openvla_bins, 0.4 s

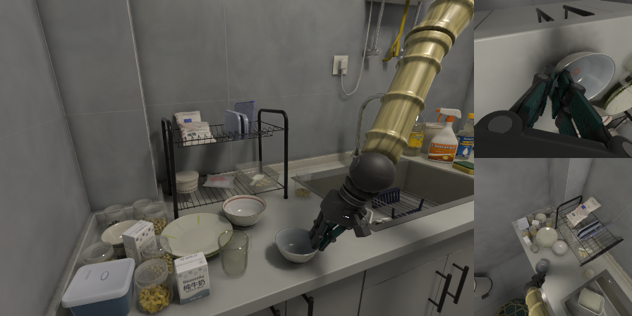R 216 214 626, -32 79 51, -94 -32 -10, 9. Camera 469, -4 -95 -31

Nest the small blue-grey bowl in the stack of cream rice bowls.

127 120 125 128 128 128 0
